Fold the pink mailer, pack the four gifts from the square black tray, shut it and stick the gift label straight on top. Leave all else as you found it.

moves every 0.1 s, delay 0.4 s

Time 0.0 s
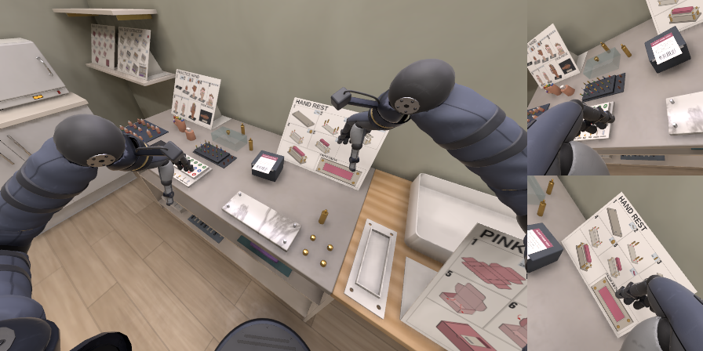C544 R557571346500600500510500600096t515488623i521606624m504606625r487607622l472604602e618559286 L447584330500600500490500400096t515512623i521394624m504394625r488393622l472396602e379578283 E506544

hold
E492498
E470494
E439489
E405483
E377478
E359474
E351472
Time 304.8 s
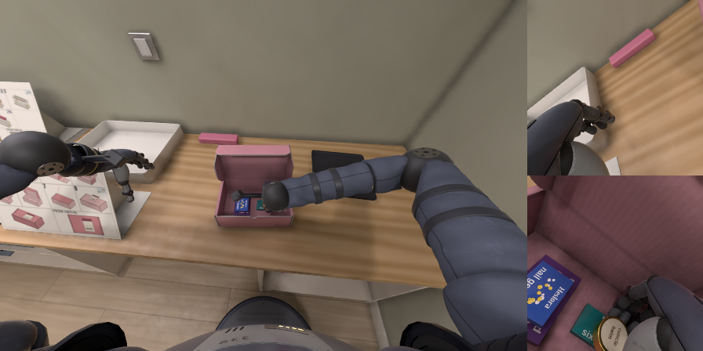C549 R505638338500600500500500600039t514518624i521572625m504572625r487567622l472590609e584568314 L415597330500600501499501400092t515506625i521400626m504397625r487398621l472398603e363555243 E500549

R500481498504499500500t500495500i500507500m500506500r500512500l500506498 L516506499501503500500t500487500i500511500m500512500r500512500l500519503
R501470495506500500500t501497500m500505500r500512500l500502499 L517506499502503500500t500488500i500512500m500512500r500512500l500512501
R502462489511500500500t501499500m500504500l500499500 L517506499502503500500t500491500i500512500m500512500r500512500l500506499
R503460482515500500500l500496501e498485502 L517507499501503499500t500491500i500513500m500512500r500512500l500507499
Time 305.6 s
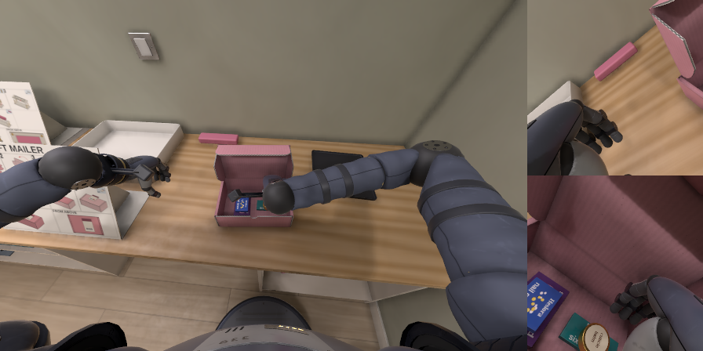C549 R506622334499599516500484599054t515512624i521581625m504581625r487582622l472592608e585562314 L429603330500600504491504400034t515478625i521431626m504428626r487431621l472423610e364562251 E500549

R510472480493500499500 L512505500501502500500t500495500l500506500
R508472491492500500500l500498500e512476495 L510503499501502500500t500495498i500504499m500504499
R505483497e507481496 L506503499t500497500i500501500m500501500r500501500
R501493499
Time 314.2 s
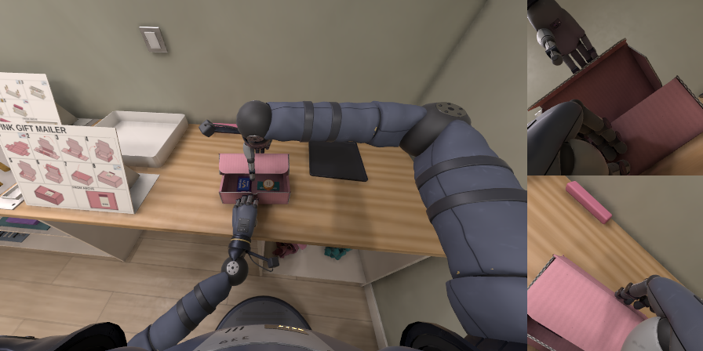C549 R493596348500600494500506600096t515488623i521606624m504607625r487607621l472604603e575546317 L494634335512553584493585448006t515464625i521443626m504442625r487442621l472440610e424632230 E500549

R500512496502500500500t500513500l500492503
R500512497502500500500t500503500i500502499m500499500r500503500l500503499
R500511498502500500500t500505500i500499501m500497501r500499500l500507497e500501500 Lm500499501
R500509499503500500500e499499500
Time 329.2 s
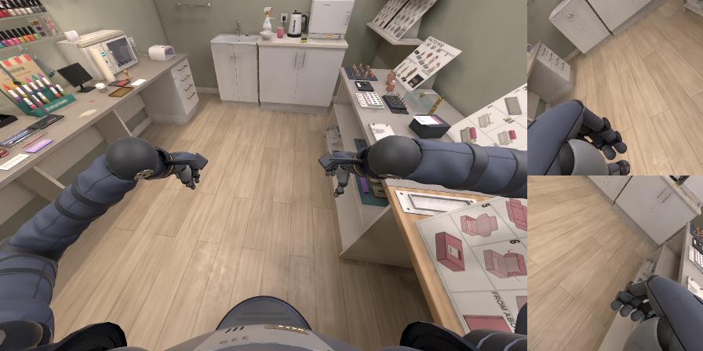C549 R552600332500600500499500600062t515508624i521586625m504585626r487586621l473587610e629547282 L450600332500600500500500400007t515464625i521443626m504442625r487442621l472440610e385591282 E500549

B571500500
B569500501
B567500501
B564500500
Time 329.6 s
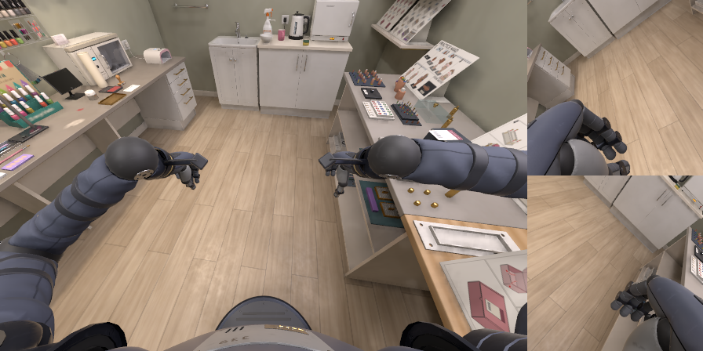C549 R552600332500600500499500600062t515508624i521586625m504585626r487586621l473587610e629547282 L450600332500600500500500400007t515464625i521443626m504442625r487442621l472440610e385591282 E500549

B561500500
B558500500
B555500500
B551500500
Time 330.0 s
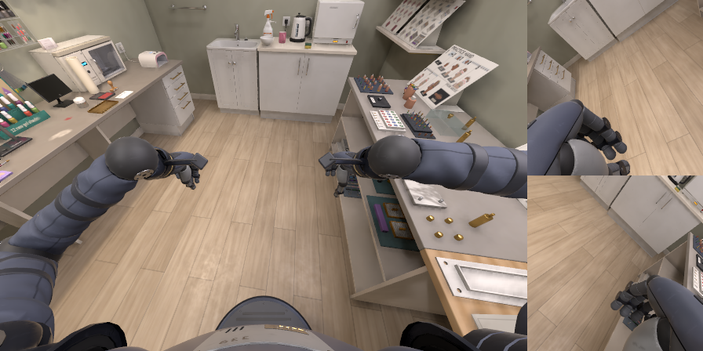C549 R552600332500600500499500600062t515508624i521586625m504585626r487586621l473587610e629547281 L450600332500600500500500400007t515464625i521443626m504442625r487442621l472440610e385591281 E500549

B547500501
B542500501
B538500500
B533500500
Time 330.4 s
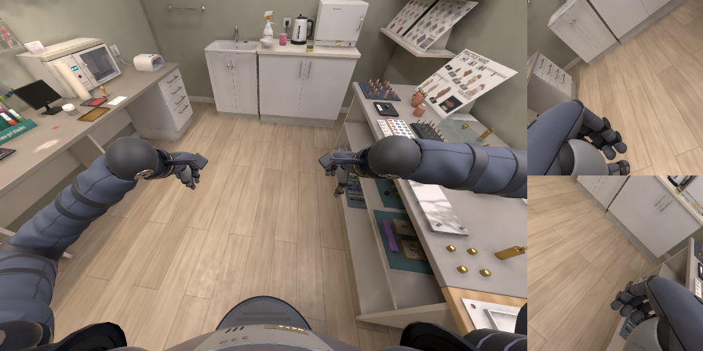C549 R552600332500600500499500600062t515508624i521586625m504585626r487586621l473587610e629547281 L450600332500600500500500400007t515464625i521443626m504442625r487442621l472440610e385591280 E500549

B528500500
B523500500
B519500500
B513500500
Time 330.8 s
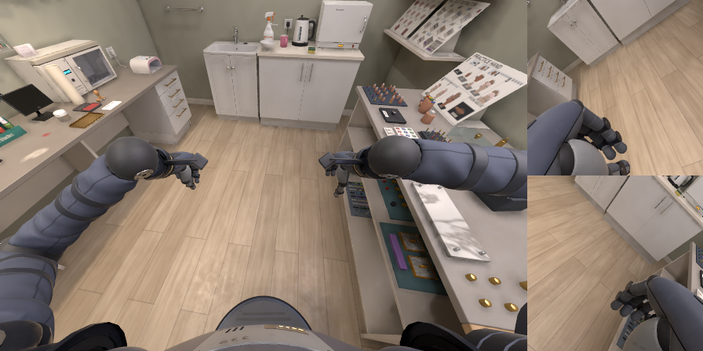C549 R552600332500600500499500600062t515508624i521586625m504585626r487586621l473587610e629547280 L450600332500600500500500400007t515464625i521443626m504442625r487442621l472440610e385591279 E500549

B508500500
hold
B502500495
B503500488
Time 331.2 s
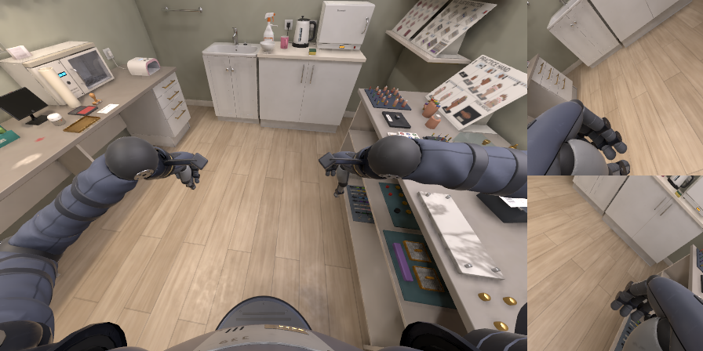C549 R552600332500600500499500600062t515508624i521586625m504585626r487586621l473587610e629547279 L450600332500600500500500400007t515464625i521443626m504442625r487442621l472440610e385591278 E500549

B505500479
R501501501 B507500471
L501500501 B509500462
B511500455
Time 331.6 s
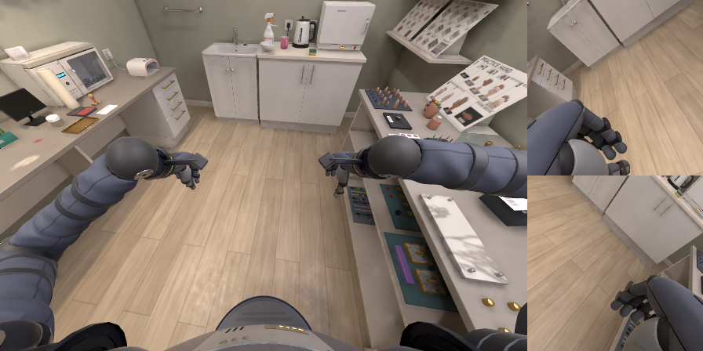C549 R552600332500600500499500600062t515508624i521586625m504585626r487586621l473587610e629547278 L450600332500600501500501400007t515464625i521443626m504442625r487442621l472440610e386591279 E500549

R501500500 L501500500 B513499449
B515499442
R501500500500501500500 L501500501 B517499437
B518499432
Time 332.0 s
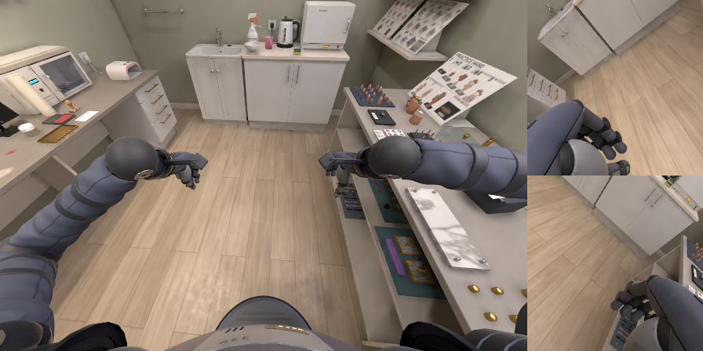C549 R553600332500600500499500600062t515508624i521586625m504585626r487586621l473587610e630547277 L450600332501600501500501400007t515464625i521443626m504442625r487442621l472440610e387591281 E500549

R501500500 B519499427
B520499423
B521498420
L501500500 B521498417
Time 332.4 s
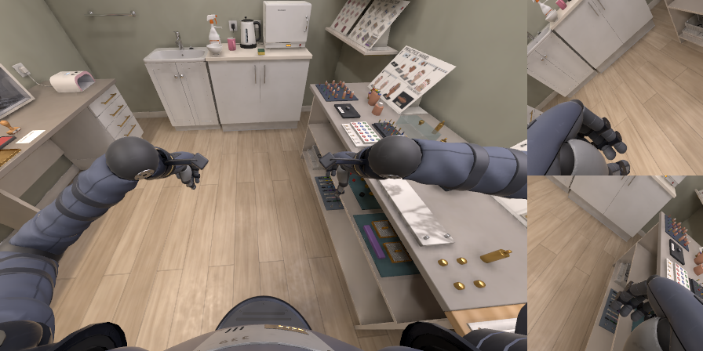C549 R553600332500600500500500600062t515508624i521586625m504585626r487586621l473587610e630547276 L450600332500600500500500400007t515464625i521443626m504442625r487442621l472440610e387591282 E500549

B522498417
B522498417
B522498417
B521498418
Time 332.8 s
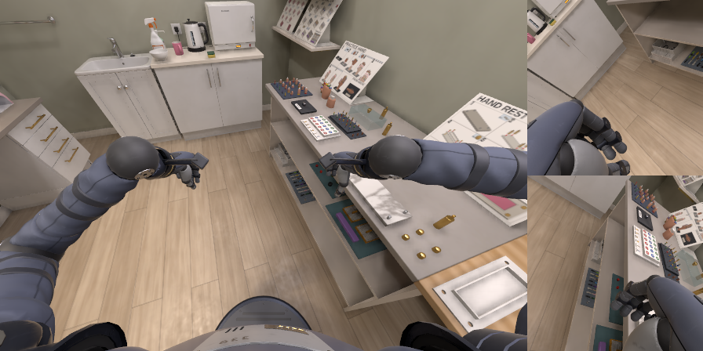C549 R553600332500600500500500600062t515508624i521586625m504585626r487586621l473587610e631547275 L450600332500600500500500400007t515464625i521443626m504442625r487442621l472440610e388591283 E500549

B521498420
B521498422
B520498426
B518499430
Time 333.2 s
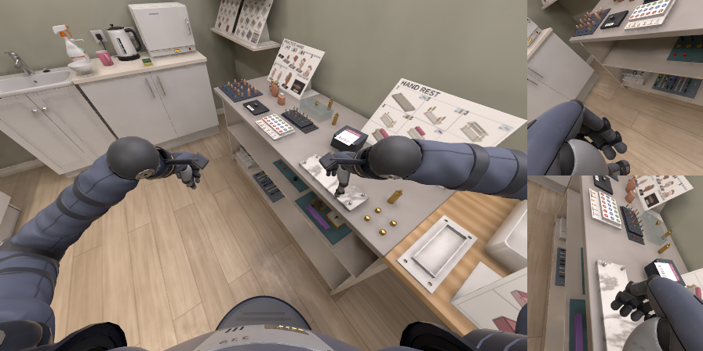C549 R553600332500600500500500600062t515508624i521586625m504585626r487586621l473587610e629547278 L451600332500600500500500400007t515464625i521443626m504442625r487442621l472440610e386591278 E500549

B517499435
B515499440
B514499446
B512499453
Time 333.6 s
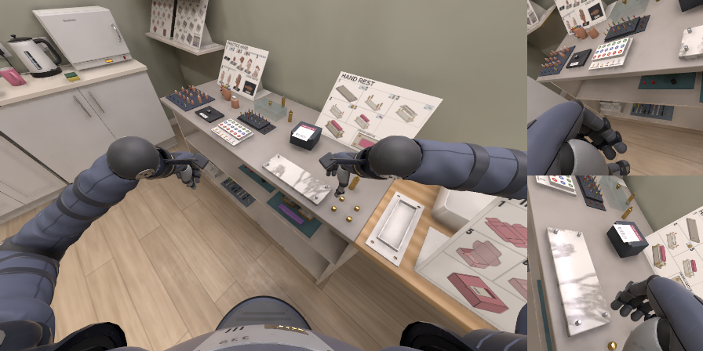C549 R553600332500600500500500600062t515508624i521586625m504585626r487586621l473587610e630547276 L450600332500600500500500400007t515464625i521443626m504442625r487442621l472440610e387591282 E500549

R499500500 B510499460
L499500499 B508499468
B506499476
B504499484
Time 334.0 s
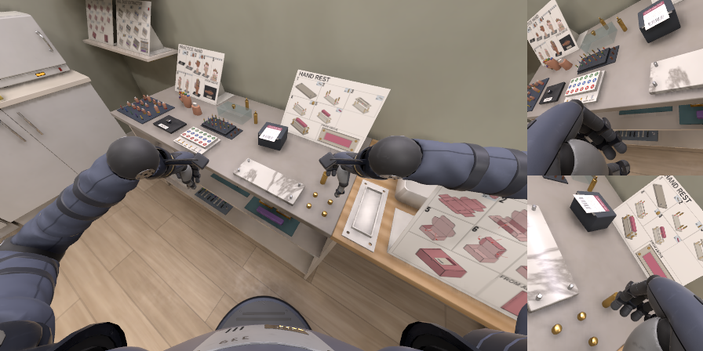C549 R553600332500600500500500600062t515508624i521586625m504585626r487586621l473587610e630547277 L450600332500600500500500400007t515464625i521443626m504442625r487442621l472440610e387592281 E500549

R498499500500499500500 L498499499 B502499492
hold
hold
R500500499
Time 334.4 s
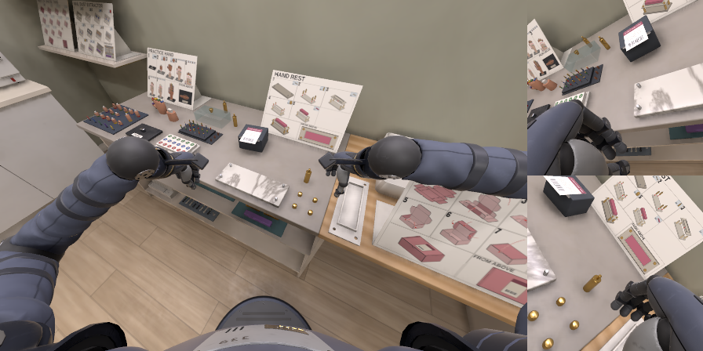C549 R553600332500600500500500600062t515508624i521586625m504585626r487586621l473587610e629547278 L450600332500600500500500400007t515464625i521443626m504442625r487442621l472440610e386591279 E500549

hold
hold
hold
L505504512505502499500t500501500i500499500r500499500l501499500 B500500500
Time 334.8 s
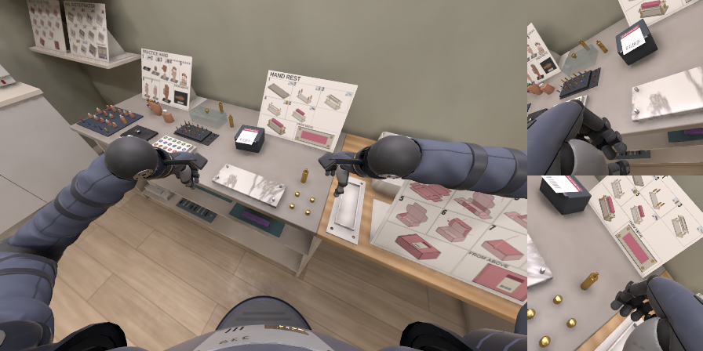C549 R552600332500600500499500600062t515508624i521586625m504585626r487586621l473587610e629547279 L450600332500600500500500400007t515464625i521443626m504442625r487442621l472440610e385591278 E500549

L511508526511503499500t500509500i500491500m500492500r500491500l501493500
L515510535515504498500i500490500m500491500
L517512539517505498500r500493500l500493500
L519513543519506497500r500497500l500495500
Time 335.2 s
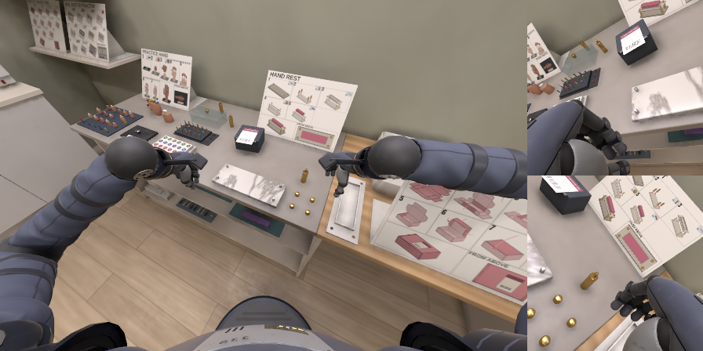C549 R552600332500600500499500600062t515508624i521586625m504585626r487586621l473587610e629547278 L450600332501600501500501400007t515464625i521443626m504442625r487442621l472440610e386592278 E500549

L520514546521506497500
L520515548522506497500t500501500
L520516548522506497500
L520517547522506497500e520520498
